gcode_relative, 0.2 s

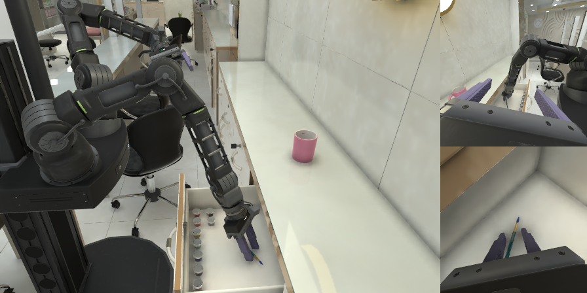R 584 -247 16, 33 -20 -92, -53 -85 0, 41. L 355 146 484, 29 -92 -26, -94 -21 -28, 110. Camera 423 -900 779, 8 87 -50, 100 -9 0

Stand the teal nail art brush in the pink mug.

T1 G91 G1 X0.0 Y0.0 Z0.0 A0.0 B0.0 C0.0 S0.9
